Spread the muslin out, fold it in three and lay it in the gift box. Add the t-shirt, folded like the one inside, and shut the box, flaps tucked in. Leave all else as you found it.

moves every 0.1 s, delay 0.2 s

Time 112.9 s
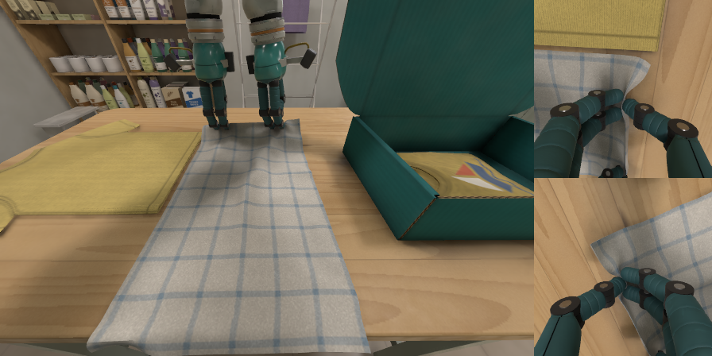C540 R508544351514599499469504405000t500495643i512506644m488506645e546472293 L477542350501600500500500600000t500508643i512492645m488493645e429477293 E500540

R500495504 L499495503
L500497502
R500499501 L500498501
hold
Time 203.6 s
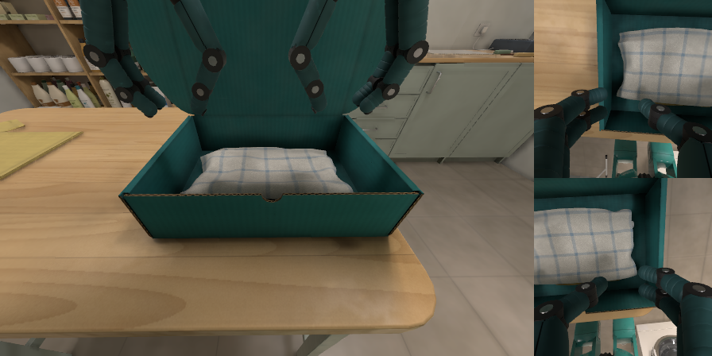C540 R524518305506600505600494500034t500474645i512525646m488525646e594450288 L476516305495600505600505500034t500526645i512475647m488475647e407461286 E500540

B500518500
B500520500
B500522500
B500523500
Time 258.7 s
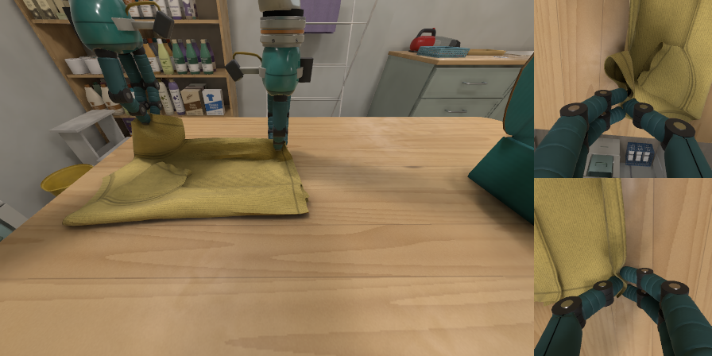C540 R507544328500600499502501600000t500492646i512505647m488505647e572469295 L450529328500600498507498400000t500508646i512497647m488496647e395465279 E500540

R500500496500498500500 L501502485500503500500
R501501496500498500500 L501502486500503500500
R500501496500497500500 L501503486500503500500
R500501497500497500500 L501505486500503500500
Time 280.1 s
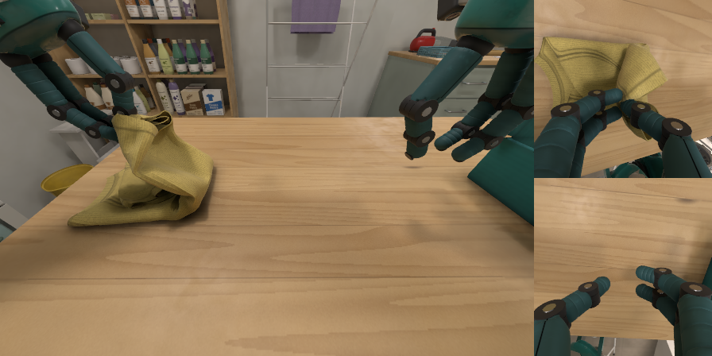C540 R549527294500600500599500514028t500477645i512522646m488522646e618452271 L455525307536593500593464504000t500506646i512491646m488493647e377466261 E500540

L483510500500500496500
L485511500500500496500
L487512499500500496500
L488512499500500496500
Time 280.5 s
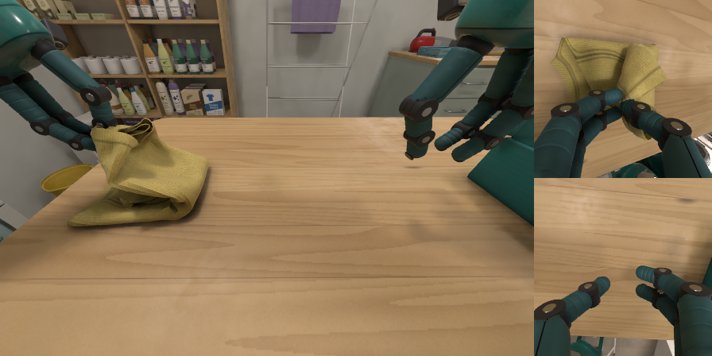C540 R549527294500600500599500514028t500477645i512522646m488522646e618452271 L448529306542591500591458504000t500506646i512491646m488493647e372466254 E500540

L490512500501500496500
L492513500501500496500
L493514500500500496500
L495514499500500496500
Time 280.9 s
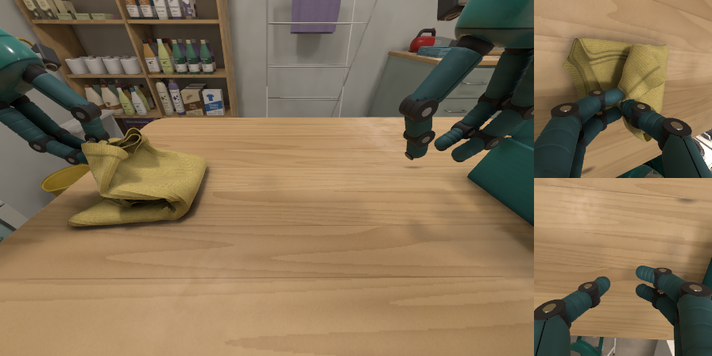C540 R549527294500600500599500514028t500477645i512522646m488522646e618452271 L443534306547588500588453504000t500506646i512492646m488493647e370468249 E500540

L497513499500500496500
L499508500
hold
hold
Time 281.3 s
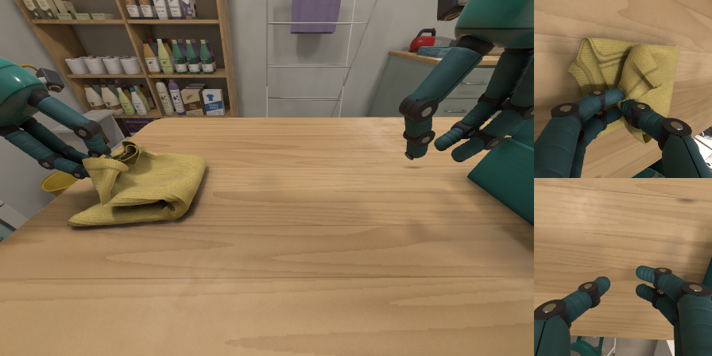C540 R549527294500600500599500514028t500477645i512522646m488522646e618452271 L441540306553585500585447504000t500506646i512492646m488493647e369470247 E500540

hold
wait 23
L499500500500501496500
L498501500500501492500
L496501500500500488500
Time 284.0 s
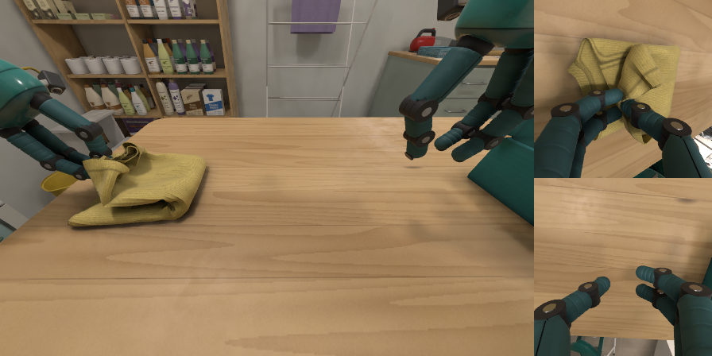C540 R549527294500600500599500514028t500477645i512522646m488522646e618452271 L442540306553585500585447504000t500506646i512492646m488493647e369471247 E500540

L495500500500500485500
L495500500500500484500
L496501499500500484500e498511492
L496501499500500485500
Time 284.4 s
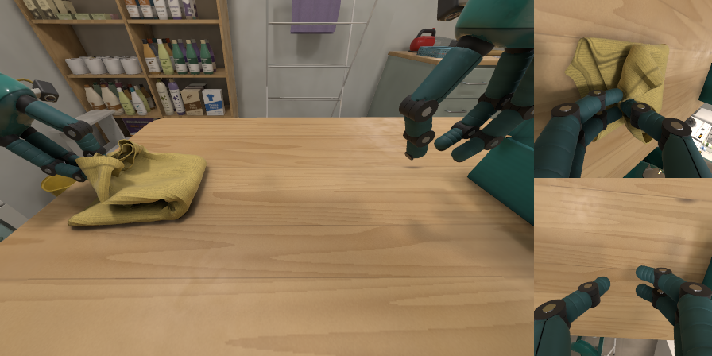C540 R549527294500600500599500514028t500477645i512522646m488522646e618452271 L440540306568573500573432503000t500506646i512492646m488493647e368474243 E500540

L496501500500500485500
L496501500500500484500
L495501500500500484500
L496501500500500484500
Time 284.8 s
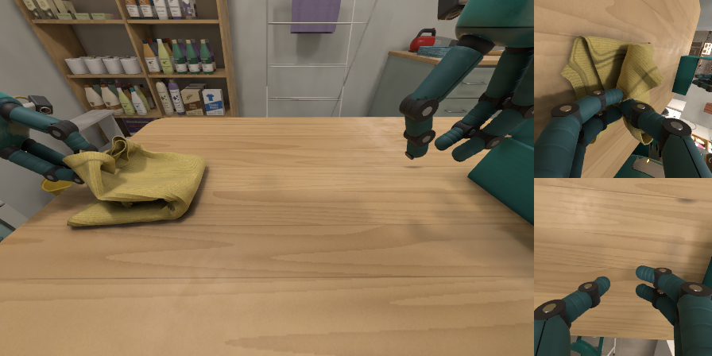C540 R549526294500600500599500514028t500477645i512522646m488522646e618452271 L439539306583556500555417503000t500506646i512492646m488493647e367479240 E500540

L497501500500500485500
L497501500500500488500
L498501500500500493500
L500501499500500497500
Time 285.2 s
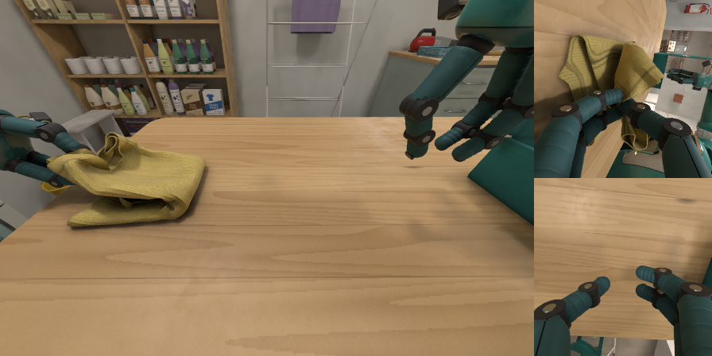C540 R549526294500600500599500514028t500477645i512522646m488522646e618452271 L437539306594535500535406503000t500506646i512492646m488493647e369489238 E500540

hold
L500500500
hold
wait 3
Lt500499497
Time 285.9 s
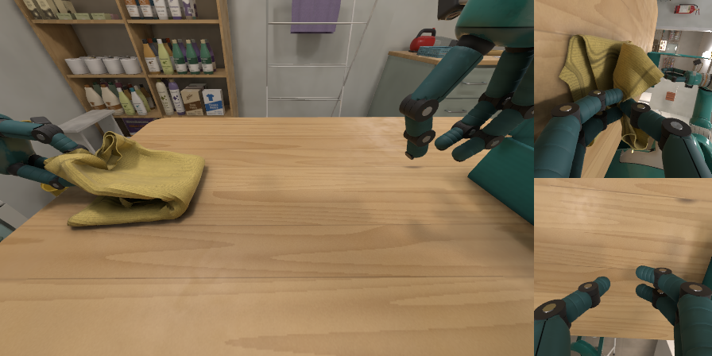C540 R549526294500600500599500514028t500477645i512522646m488522646e618452271 L437539306595531500531405503000t500506646i512492646m488493647e370492238 E500540

Lt500506499
Lt500506499
Lt500508500
Lt500509500
Lt500510500
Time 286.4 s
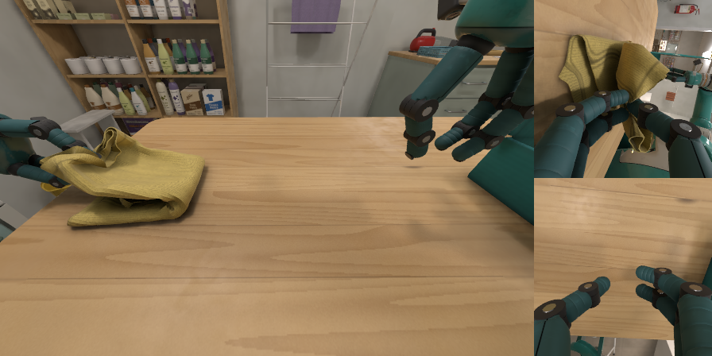C540 R549526294500600500599500514028t500477645i512522646m488522646e618452271 L437539306595531500531405503000t500514646i512499643m488501644e370492238 E500540

Lt500510500
Lt500511500
Lt500511500
Lt500511500
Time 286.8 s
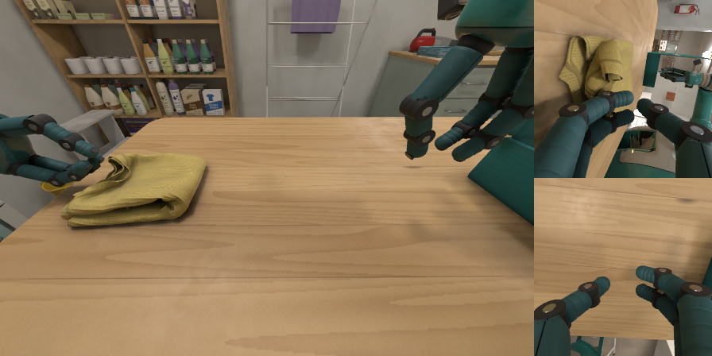C540 R549526294500600500599500514028t500477645i512522646m488522646e618452271 L437539306595531500531405503004t500526646i512503641m488506641e370492238 E500540

hold
hold
hold
E502501
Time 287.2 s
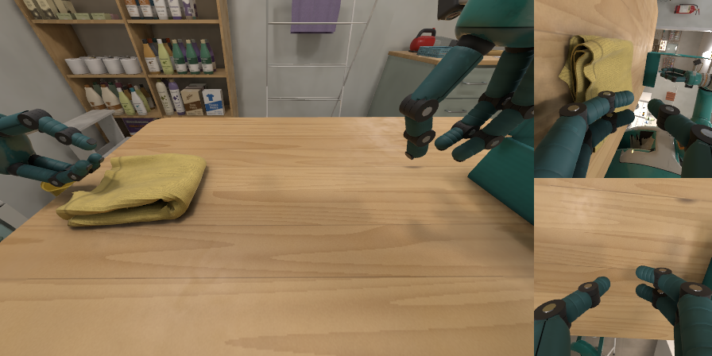C540 R549526294500600500599500514028t500477645i512522646m488522646e618452271 L437539306595531500531405503016t500537646i512503641m488506641e370492238 E500540

E519501
E548500
E581500
E603500
E606500
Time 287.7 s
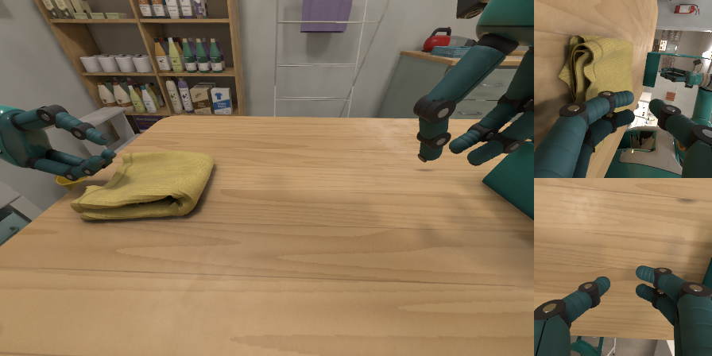C541 R553526291500600500600500507028t500477645i512522646m488522646e621452263 L442539310595531493531405501017t500538646i512503641m488506641e371492248 E504540

E589500
E557500
hold
hold
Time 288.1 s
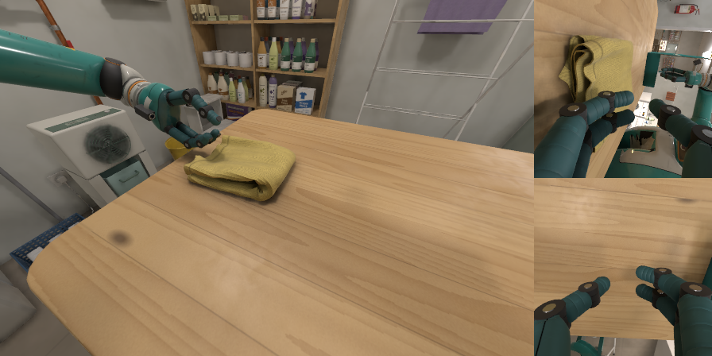C541 R574526264500600500594500465028t500477645i512522646m488522646e623452210 L481539328583531454529405488017t500538646i512503641m488506641e390492301 E529540

hold
hold
hold
hold
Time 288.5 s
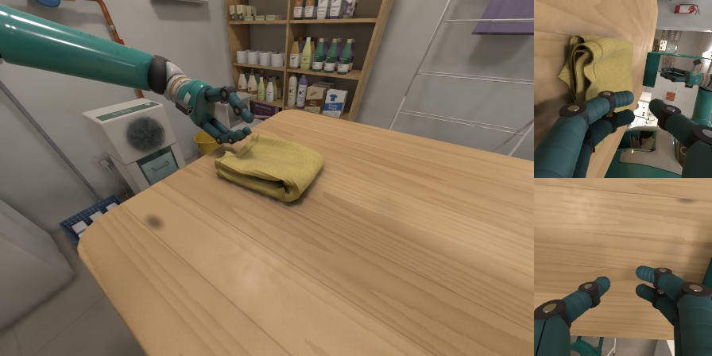C541 R577526257500600500590500456028t500477645i512522646m488522646e621452199 L491539330578531446527405485017t500538646i512503641m488506641e397492312 E534540

R495500506500501501500 L496499502t500489500i500482505m500482505
R490500512501501502500 L493498504t500497500i500464506m500460506
R484500518502501503500e496500519 L489497505t500507500i500458505m500454505
R481500523503501503500 L486497506500500499500t500520500i500459502m500463503
R478500524503502503500 L485497507t500524500i500467500m500467500
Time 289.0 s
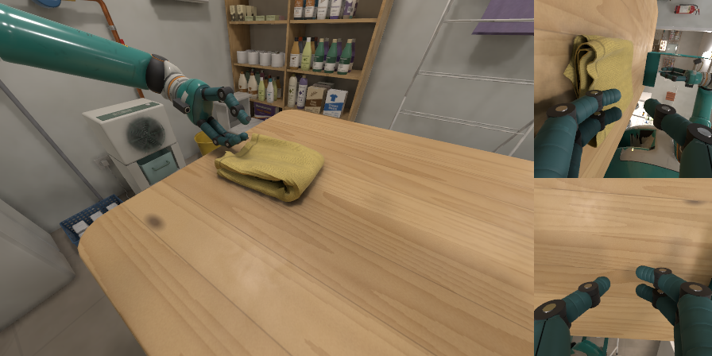C541 R574526260498600501589502455028t500477645i512522646m488522646e620452201 L489539331578531446528405485033t500533646i512482646m488483646e397491312 E534540

R478500524503502504500 L486497507t500517499m500478499
R478501524502501504500 L486498506i500489499
R478501524502501504500 L485499506500500499500i500494499
R478501524503502504500 L485499506i500495499
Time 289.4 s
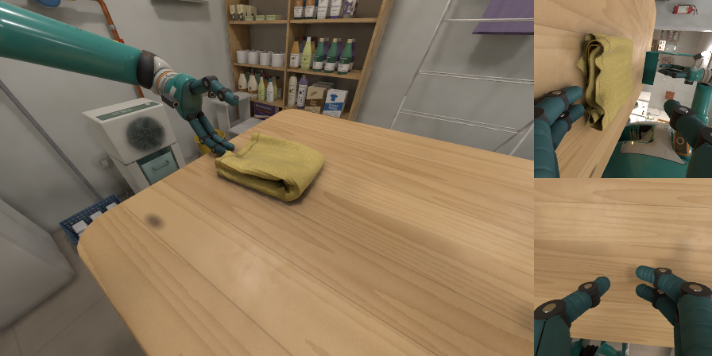C541 R564526271493600505588509453028t500477645i512522646m488522646e617453212 L482537334579531446527405485094t500557646i512446648m488446647e395489311 E534540

R478501523503502504500 L486500506t500501500i500495499m500497499
R477501522503501504500 L487500505
R476502522503501504500 L487500504499501499500m500499500
R476502522503501504500e488504519 L488500504
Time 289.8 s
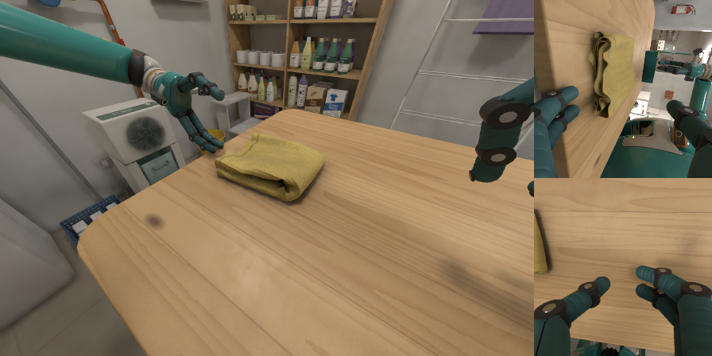C541 R556527280488599508586514451028t500477645i512522646m488522646e613457222 L477536336579530446526405485099t500558645i512443647m488442647e393488310 E534540

R476501522503501504500 L489500504
R476501521503502504500 L489500504m500501500
R475502520503502505500 L489501504500500499500i500501500
R475502520503501505500 L490501503
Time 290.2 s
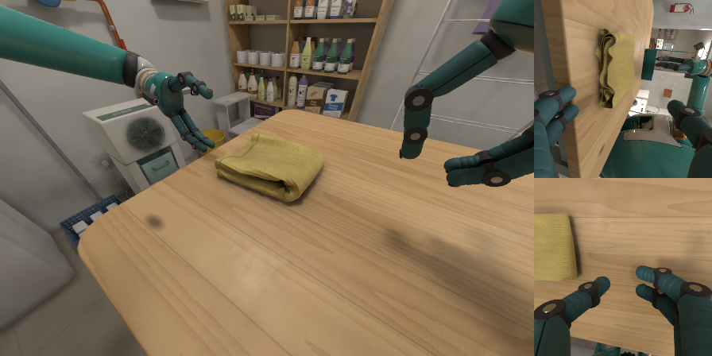C541 R544528291482598513584522450028t500477645i512522646m488522646e608459231 L471537338579529445525404485101t500559645i512440646m488441646e393489310 E534540

R475502520503501505500 L490501503i500502500
R475502520503501505500 L490501503500500499500
R475502519504501505500 L490502503
R475503519504502505500 L491503503
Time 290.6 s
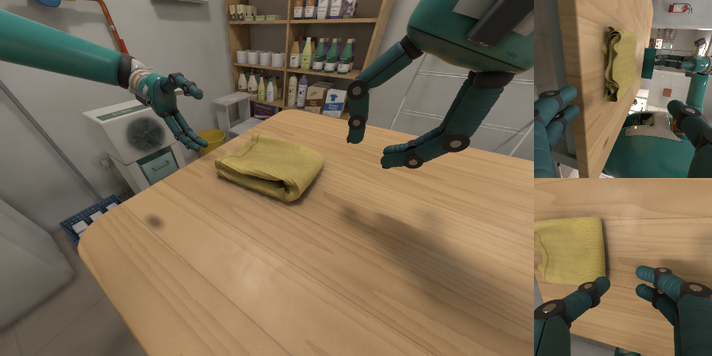C541 R533528300475595517581530449028t500477645i512522646m488522646e602463238 L466537340579528446524404485101t500559645i512441646m488442646e393489310 E534540

R475503519503502505500 L491503503500500499500
R475503520503501505500 L491503502
R475504520503501505500 L490504502
R475504519503501504500 L490504502
